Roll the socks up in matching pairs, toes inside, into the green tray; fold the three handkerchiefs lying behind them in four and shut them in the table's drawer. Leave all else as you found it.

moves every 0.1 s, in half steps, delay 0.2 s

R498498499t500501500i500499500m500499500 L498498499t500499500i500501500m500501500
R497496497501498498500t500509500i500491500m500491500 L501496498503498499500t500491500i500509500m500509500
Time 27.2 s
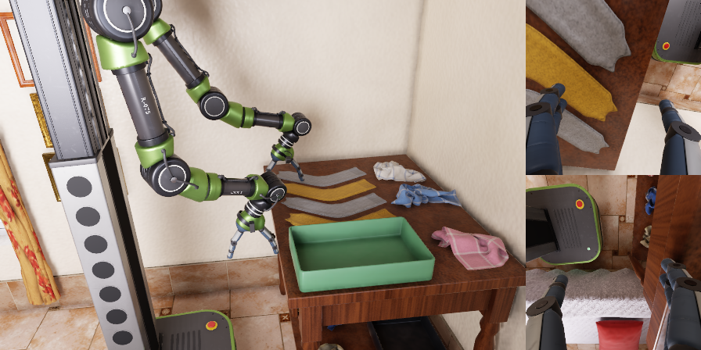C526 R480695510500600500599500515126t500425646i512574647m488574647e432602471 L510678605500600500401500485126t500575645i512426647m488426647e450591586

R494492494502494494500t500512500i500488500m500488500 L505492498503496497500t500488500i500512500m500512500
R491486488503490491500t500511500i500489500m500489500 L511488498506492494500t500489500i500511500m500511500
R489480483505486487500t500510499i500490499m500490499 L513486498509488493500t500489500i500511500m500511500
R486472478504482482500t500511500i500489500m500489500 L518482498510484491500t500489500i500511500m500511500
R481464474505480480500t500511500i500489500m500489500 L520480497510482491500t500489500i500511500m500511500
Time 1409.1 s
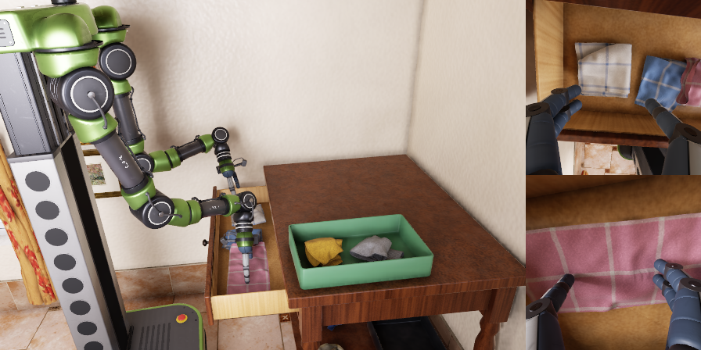C526 R473727531500600501498499600112t500435646i512564647m488564647e411640495 L460696616521598501507500400089t500554646i512447647m488448647e374644587

R498506500
R498504500
R498506500
R498506500500500500500
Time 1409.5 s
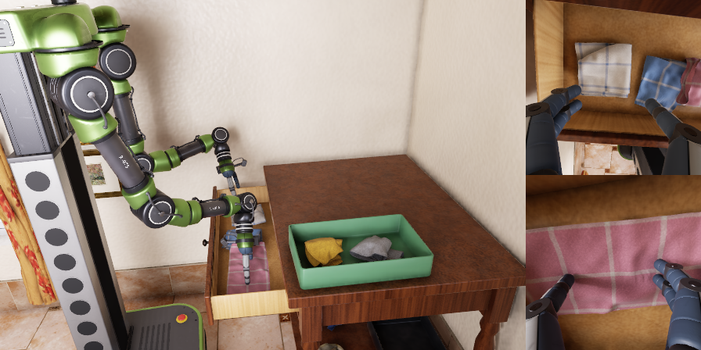C526 R473728531500600501498499600112t500435646i512564647m488564647e411640495 L460696616521598501507500400089t500554646i512447647m488448647e374644587

R498508498
R498498498
hold
hold
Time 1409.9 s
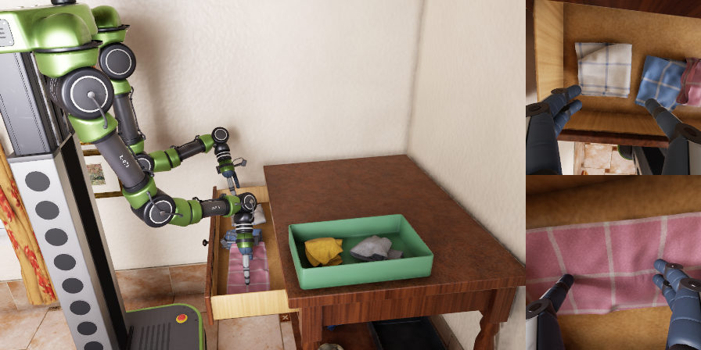C526 R473728531500600501498499600113t500434646i512564647m488564647e412640496 L460696616521598501507500400089t500554646i512447647m488448647e374644587

hold
hold
hold
hold
Rt500499499
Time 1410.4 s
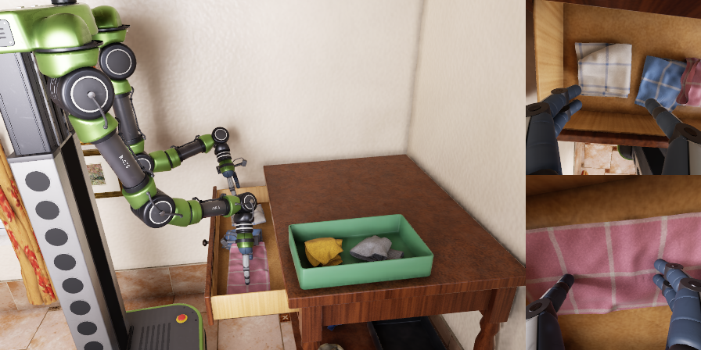C526 R473728531500600501498499600112t500435646i512564647m488564647e411640496 L460696616521598501507500400089t500554646i512447647m488448647e374644587

R500502500500500500500
R498504500
R500502500498500500500
R498502498
R498504498t500500501
hold
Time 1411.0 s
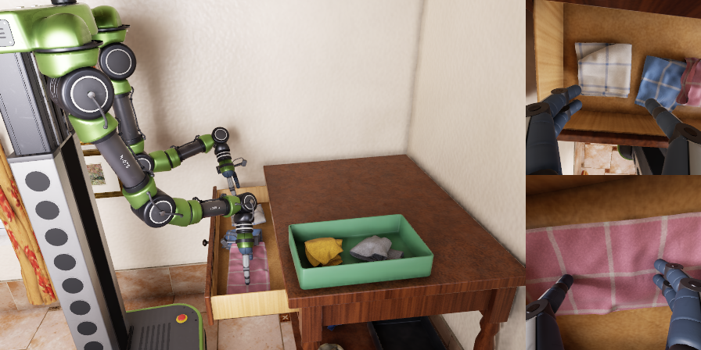C526 R473728531500600501498499600113t500434645i512564647m488564647e412640496 L460696616521598501507500400089t500554646i512447647m488448647e374644587

Rt500501501
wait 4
Rt500501500i500499500m500499500
Rt500510502i500492502m500492502
Rt500519502i500486502m500485502
Rt500522502i500483502m500483502
R496504497t500524500i500480501m500480501
R496506497t500516499i500485500m500485500
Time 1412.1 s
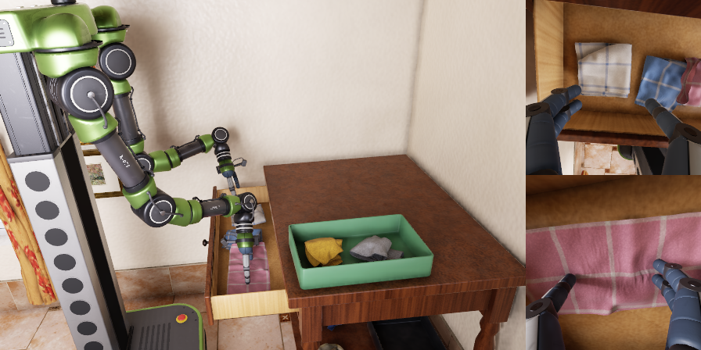C526 R473728531500600500498500600104t500440647i512561647m488561647e412640496 L460696616521598501507500400089t500554646i512447647m488448647e374644587

R496506497t500508499i500491500m500491500
Rt500496500i500501500m500501500
Rt500485500i500510500m500510500
R497504495t500481499i500513499m500513499
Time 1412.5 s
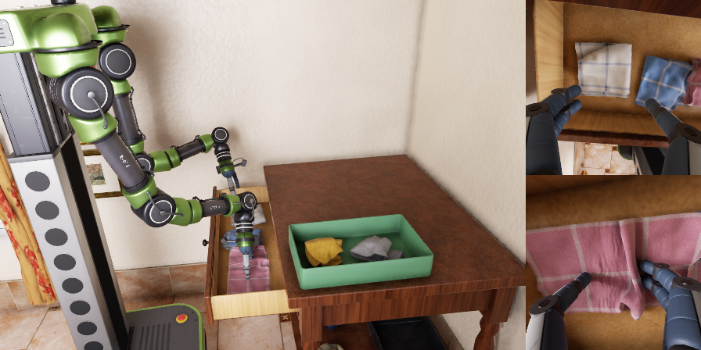C526 R473727531500600500498500600067t500460646i512545648m488545648e412640496 L460696616521598501507500400089t500554646i512447647m488448647e374644587

Rt500483498i500514498m500514498
Rt500487498i500511498m500511498
Rt500496500i500508499m500508499
Ri500505499
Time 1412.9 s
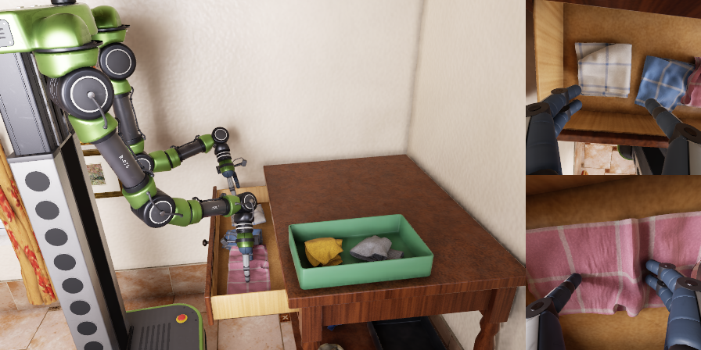C526 R473728531500600501498499600095t500443646i512555647m488555647e412640496 L460696616521598501507500400089t500554646i512447647m488448647e374644587

R498502500t500503501i500499501m500499501
Rt500514502i500488502m500488502
R498504500t500527501i500477502m500477502
Rt500537497i500469500m500468500
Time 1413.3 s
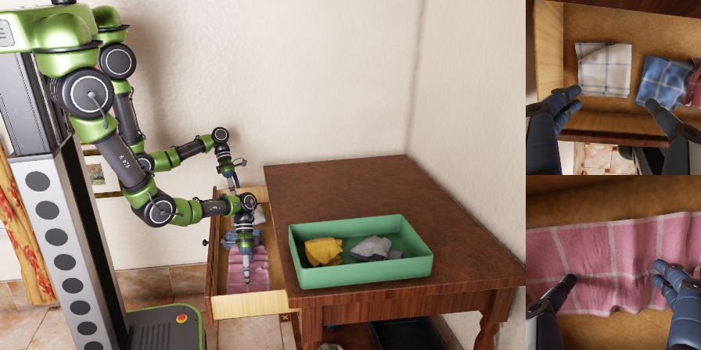C526 R473728531500600500498500600106t500439646i512562646m488562646e412640496 L460696616521598501507500400089t500554646i512447647m488448647e374644587

Rt500533495i500472498m500472498
R497506495t500525492i500475495m500474495
Rt500513495i500483496m500482496
Rt500495501i500499500m500499500
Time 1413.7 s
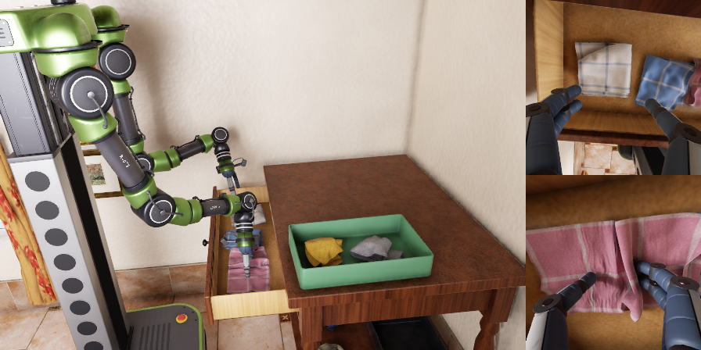C526 R473727531500600501498499600046t500473644i512535647m488536647e412640496 L460696616521598501507500400089t500554646i512447647m488448647e374644587

Rt500473506i500521503m500521503
R498498500t500464505i500530503m500530503
Rt500471502i500530501m500530501
Rt500481499i500524499m500524499
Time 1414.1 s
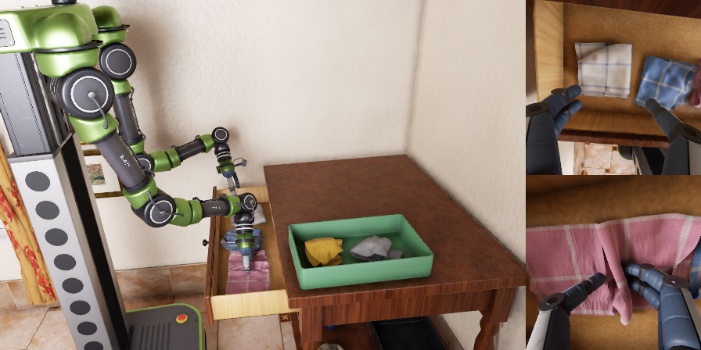C526 R473728531500600500498500600034t500475643i512526645m488526645e412640496 L460696616521598501507500400089t500554646i512447647m488448647e374644587

Rt500493499i500517498m500517498
Rt500498500m500511499
Rt500503500i500501500m500501500
R498502500t500513501i500486502m500486502
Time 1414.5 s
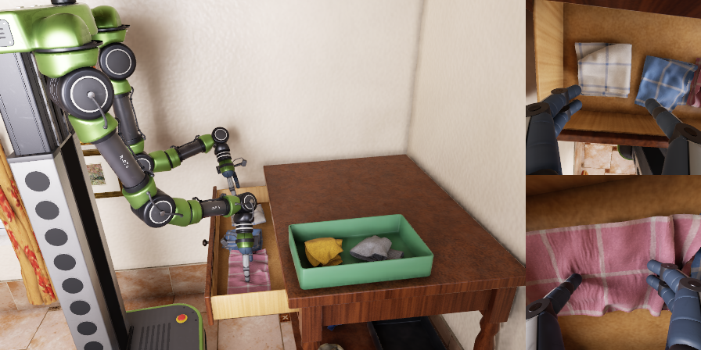C526 R473728531500600500498500600094t500446645i512556646m488557646e412640496 L460696616521598501507500400089t500554646i512447647m488448647e374644587

Rt500526498i500475501m500475501
R498504498t500534495i500468499m500468499
Rt500527494i500474497m500474497
Rt500516496i500480497m500479497
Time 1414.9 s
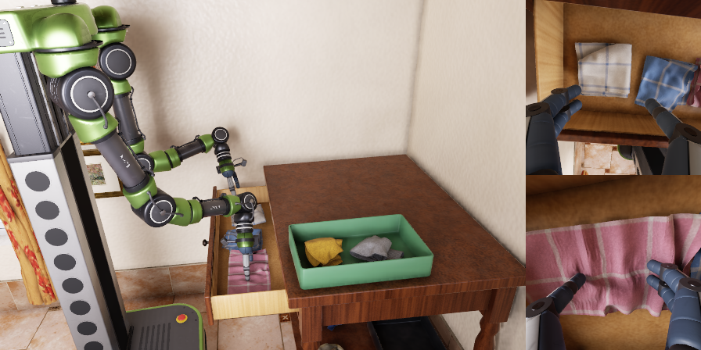C526 R473728531500600500498500600077t500457646i512550647m488551647e412640496 L460695616521598501507500400089t500554646i512447647m488448647e374644587

Rt500505500i500489499m500489499
Rt500499503i500495501m500495501
Ri500499502
Rt500497503m500500502
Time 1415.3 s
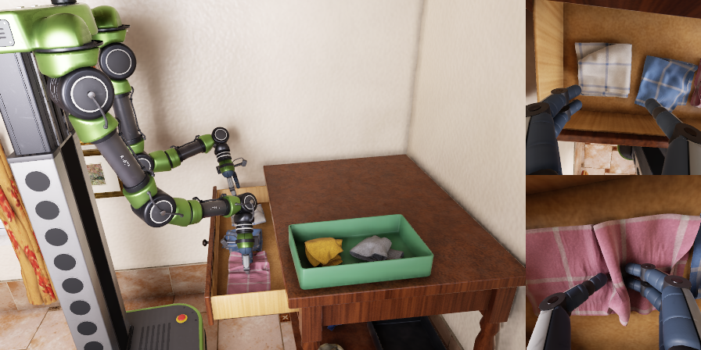C526 R473728531500600500498500600023t500483640i512523644m488523644e412640496 L460696616521598501507500400089t500554646i512447647m488448647e374644587

hold
R498504498t500498501i500501501
Rt500498501
hold
Rm500501501
Rt500498501
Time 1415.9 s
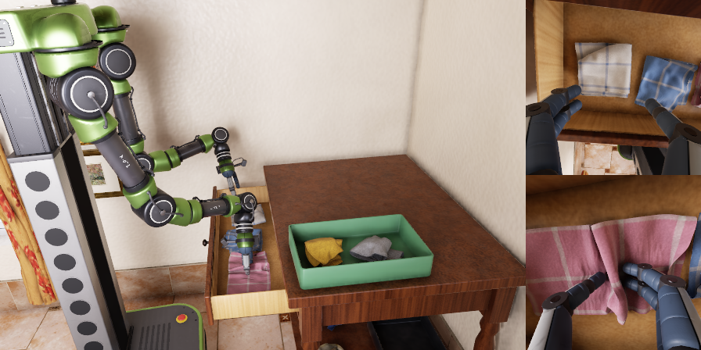C526 R473728531500600500498500600024t500481644i512521645m488522645e412640496 L460696616521598501507500400089t500554646i512447647m488448647e374644587

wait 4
R498500498494500499500t500497501i500502501
R497500495488500500500t500496501m500502501
R497500495482500499500t500495501i500503501m500503501
R499500496480502501500t500493501i500505501m500505501
R499500496482502499500i500506501m500505501
R497500493484500500500t500495500i500506501m500506501
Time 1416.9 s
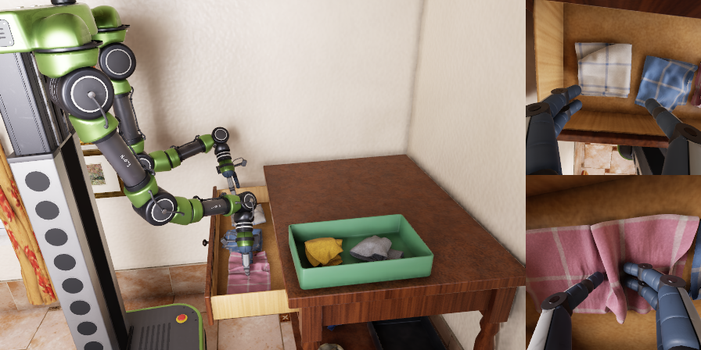C526 R473727531500600496498504600028t500477645i512522646m488523646e413639498 L460696616521598501507500400089t500554646i512447647m488448647e374644587

R497500491t500496500i500508501m500508501
R497502491t500497500i500508501m500508501
R498502490t500495500i500511501m500510501
R498504490500500500500i500510501m500510501
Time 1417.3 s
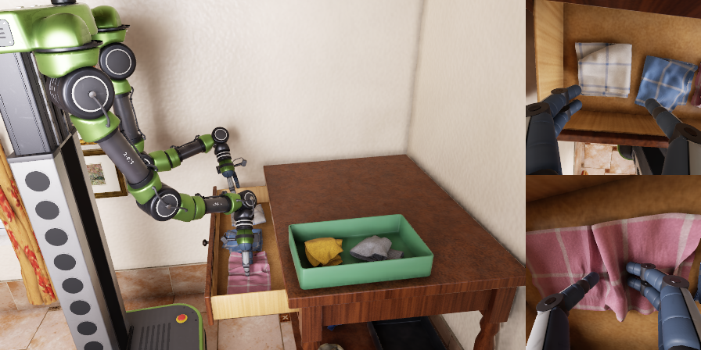C526 R473727530501599487498513599039t500471646i512527646m488527646e415638501 L460696616521598501507500400089t500554646i512447647m488448647e374644587

R498504490t500495500i500513501m500512501
R498504490502500500500t500496500i500512501m500511501
R498504490t500494500i500514500m500513500
R498506490502500500500i500513500m500512500
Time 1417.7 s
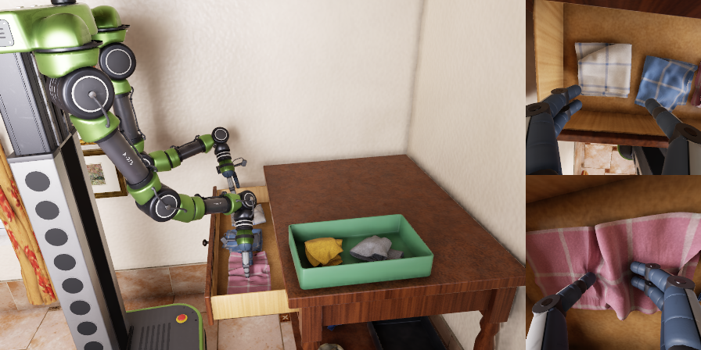C526 R473727529501599487498513599050t500466646i512533646m488533646e414638500 L460695616521598501507500400089t500554646i512447647m488448647e374644587

R498506490502500500500t500495500i500513500m500512500
R498506490502500500500t500495500i500512500m500512500
R498506490504500501500i500511500
R498506490504500501500t500495500i500511500m500510500
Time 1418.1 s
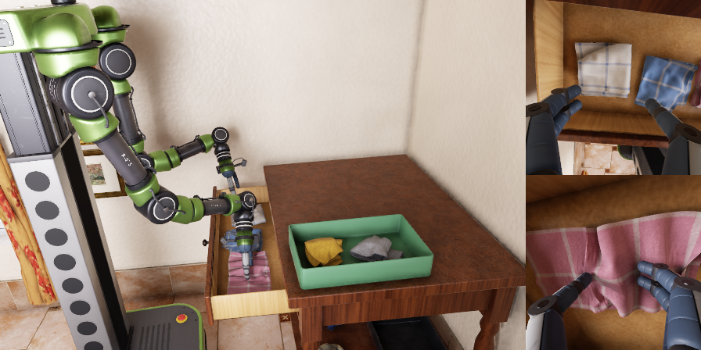C526 R473726527501599489498511599065t500461646i512543646m488542646e413639498 L460696616521598501507500400089t500554646i512447647m488448647e374644587

R498506490504500501500t500496500i500508500
R498506490504500501500t500496500
R497506491504500501500t500495500i500504501m500503501
R497506491504500501500i500502501m500502501
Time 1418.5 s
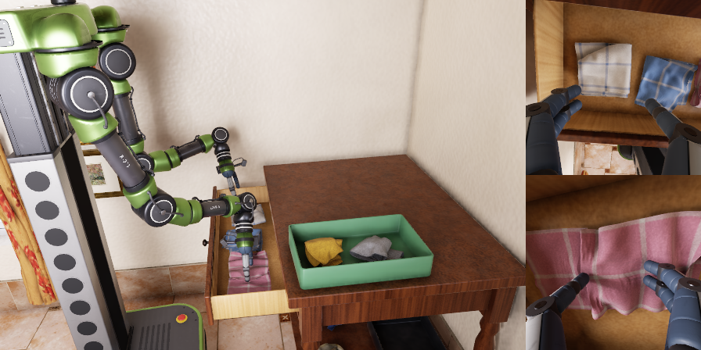C526 R473727526500600492498508600076t500457646i512550646m488550646e412640496 L460696616521598501507500400089t500554646i512447647m488448647e374644587

R497508493506500501500t500494500i500501501m500500501
R497508493506500501500t500493500i500500501m500499501
R497508493506500501500t500502500i500499500m500499500
R497508495506500501500t500509499i500495500m500494500
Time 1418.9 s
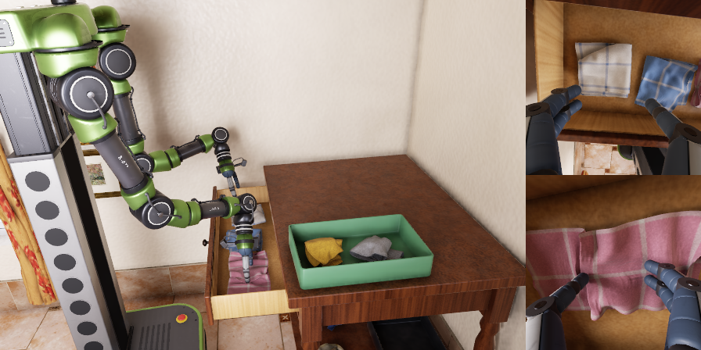C526 R473727526500600495498505600078t500457646i512551647m488552647e411640494 L460696616521598501507500400089t500554646i512447647m488448647e374644587

Rt500514498i500491500m500490500
Rt500513498i500489500m500488500
Rt500508499
Rt500504500i500492500m500493500
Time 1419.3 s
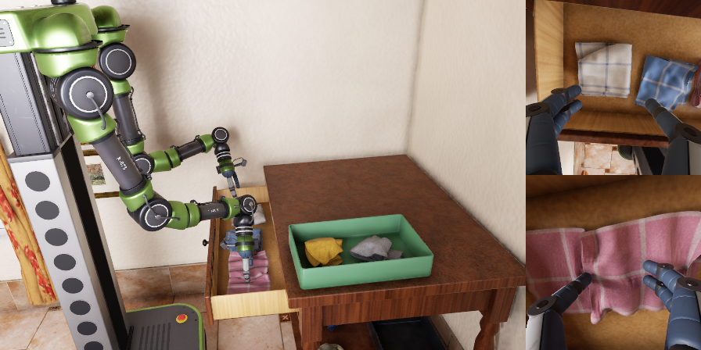C526 R473728525500600500498500600068t500463645i512548646m488549646e410641493 L460696616521598501507500400089t500554646i512447647m488448647e374644587

Rm500495500
Rt500501501
Rt500500501
R499504496
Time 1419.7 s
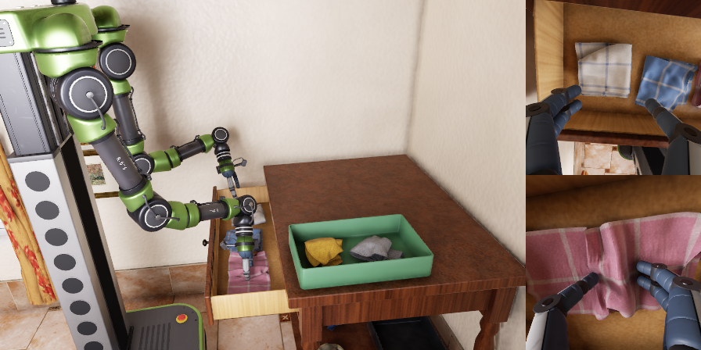C526 R473728525500600500498500600051t500472644i512539646m488540646e409641493 L460696616521598501507500400089t500554646i512447647m488448647e374644587

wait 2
R499502496t500499500
R499498496
R497494495
R498488498i500499500
R498482498t500495501i500502500m500502500
R498476500t500486501i500507500m500506500
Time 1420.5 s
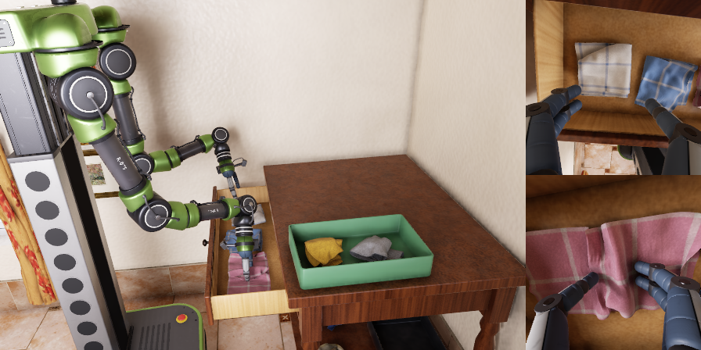C526 R473727525500600499498501600050t500471645i512537646m488538646e409641493 L460696616521598501507500400089t500554646i512447647m488448647e374644587

R498472498t500482500i500510500m500509500
R498470500t500485500m500508500
R498468500i500505500
R498468500
